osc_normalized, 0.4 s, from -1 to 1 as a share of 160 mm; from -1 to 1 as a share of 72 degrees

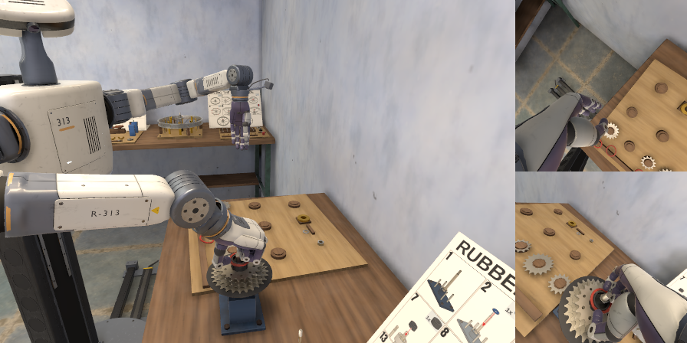R 592 -159 129, -10 13 -99, 76 65 1, 23, tips 17 21 106, 17 73 107, 6 44 66, -10 41 60, -21 41 54. L 470 363 239, 12 -67 -74, 13 -73 68, 31, tips 24 -57 117, 21 -103 125, 4 -103 125, -12 -104 122, -28 -102 103. Base. Camera 734 -654 526, -19 91 -36, 98 21 0

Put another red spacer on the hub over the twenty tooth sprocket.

[0.000, 0.000, -0.040, 0.000, 0.000, 0.000, 0.84, 0.000, 0.000, 0.000, 0.000, 0.000, 0.000, 0.000, 0.000, 0.000, 0.000, 0.000, 0.000, 0.000, 0.000, 0.000, 0.000, 0.000, 0.000, 0.000, 0.000, 0.000, 0.36, 0.000, 0.000, 0.000, 0.000, 0.000, 0.000, 0.000, 0.000, 0.000, 0.000, 0.000, 0.000, 0.000, 0.000, 0.000, 0.000, 0.000, 0.000]
